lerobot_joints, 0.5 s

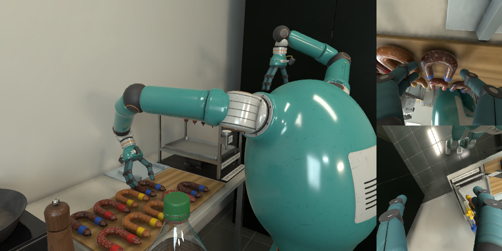R joints 123 91 -66 115 127 -111 -30, 330 -278 402, 0 0 -100, 0 100 0, 126, tips 0 -75 146, 12 74 147, -12 74 147. L joints 98 62 -117 65 -46 88 -60, 430 365 45, -56 -13 -81, 35 -93 -8, 82, tips 0 50 145, 12 -49 147, -12 -49 146. Torso joints 461. Base. Camera -476 757 504, 81 -54 -23, -55 -83 1
{"right_j1.pos": 122.7, "right_j2.pos": 91.3, "right_j3.pos": -66.2, "right_j4.pos": 115.2, "right_j5.pos": 127.1, "right_j6.pos": -110.7, "right_j7.pos": -30.2, "right_grip.pos": 100, "right_thumb_x.pos": 0.0, "right_thumb_y.pos": -74.9, "right_thumb_z.pos": 145.6, "right_index_x.pos": 11.5, "right_index_y.pos": 73.7, "right_index_z.pos": 146.7, "right_middle_x.pos": -11.5, "right_middle_y.pos": 73.7, "right_middle_z.pos": 146.7, "left_j1.pos": 97.7, "left_j2.pos": 61.5, "left_j3.pos": -116.9, "left_j4.pos": 64.9, "left_j5.pos": -46.1, "left_j6.pos": 88.2, "left_j7.pos": -60.2, "left_grip.pos": 65, "left_thumb_x.pos": 0.0, "left_thumb_y.pos": 49.9, "left_thumb_z.pos": 145.2, "left_index_x.pos": 11.5, "left_index_y.pos": -49.2, "left_index_z.pos": 146.7, "left_middle_x.pos": -11.5, "left_middle_y.pos": -48.7, "left_middle_z.pos": 146.2, "t1.pos": 461.3, "forward.pos": 0.0, "left.pos": 0.0, "turn_left.pos": 0.0}

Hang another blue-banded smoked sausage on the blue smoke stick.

{"right_j1.pos": 122.7, "right_j2.pos": 91.3, "right_j3.pos": -66.2, "right_j4.pos": 115.2, "right_j5.pos": 127.1, "right_j6.pos": -110.7, "right_j7.pos": -30.2, "right_grip.pos": 100, "right_thumb_x.pos": 0.0, "right_thumb_y.pos": -74.9, "right_thumb_z.pos": 145.6, "right_index_x.pos": 11.5, "right_index_y.pos": 73.6, "right_index_z.pos": 146.8, "right_middle_x.pos": -11.5, "right_middle_y.pos": 73.6, "right_middle_z.pos": 146.8, "left_j1.pos": 95.9, "left_j2.pos": 60.5, "left_j3.pos": -116.6, "left_j4.pos": 63.9, "left_j5.pos": -46.4, "left_j6.pos": 86.9, "left_j7.pos": -60.8, "left_grip.pos": 65, "left_thumb_x.pos": 0.0, "left_thumb_y.pos": 49.8, "left_thumb_z.pos": 145.2, "left_index_x.pos": 11.5, "left_index_y.pos": -48.9, "left_index_z.pos": 146.7, "left_middle_x.pos": -11.5, "left_middle_y.pos": -49.5, "left_middle_z.pos": 146.1, "t1.pos": 461.3, "forward.pos": 0.0, "left.pos": 0.0, "turn_left.pos": 0.0}
